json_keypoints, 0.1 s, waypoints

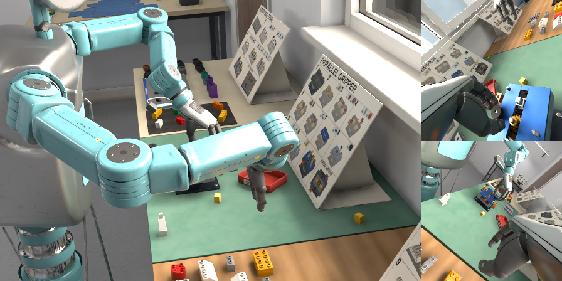R 524 -319 134, 0 0 -100, 2 100 0, 18, tips 15 24 124, 15 70 126, 6 43 74. L 458 34 92, 3 -2 -100, -84 54 -4, 30, tips 15 -24 125, 24 -70 126, 6 -69 125. Base. Camera 305 -1354 773, 11 90 -42, 99 -15 -6
{"right": {"points": [524.0, -318.8, 253.6, 523.3, -338.1, 133.7, 524.0, -299.9, 133.6], "thumb": [14.9, 23.5, 123.9], "index": [15.1, 70.1, 125.6], "middle": [6.1, 43.4, 74.3]}, "left": {"points": [453.5, 36.6, 212.2, 436.6, 47.8, 91.3, 478.8, 20.5, 93.3], "thumb": [15.1, -24.0, 124.6], "index": [23.9, -69.5, 125.6], "middle": [6.4, -69.0, 125.1]}, "base": [0.0, 0.0, 0.000]}

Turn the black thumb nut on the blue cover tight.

{"right": {"points": [525.3, -319.4, 253.2, 524.2, -338.5, 133.2, 524.6, -300.5, 133.2], "thumb": [15.1, 23.3, 124.0], "index": [15.0, 69.9, 125.6], "middle": [5.7, 43.5, 73.8]}, "left": {"points": [452.3, 31.1, 212.0, 434.0, 29.2, 90.8, 483.7, 35.3, 93.6], "thumb": [14.9, -23.9, 124.6], "index": [23.9, -69.6, 125.6], "middle": [6.4, -69.1, 125.0]}}
